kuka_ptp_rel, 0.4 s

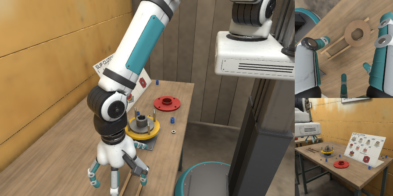R joints -58 60 79 0 41 57, 391 526 122, 0 -1 -100, 100 1 0, 120, tips 0 -68 147, 112 -36 129, 40 55 147, -40 55 147, -113 -36 129. Torso joints 893. Base. Camera 191 834 591, 28 -81 -51, -95 -30 -4

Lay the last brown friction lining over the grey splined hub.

PTP_REL {A1 -3.43, A2 10.77, A3 -17.15, A4 0.00, A5 6.35, A6 3.44}
GRIP(120.6)
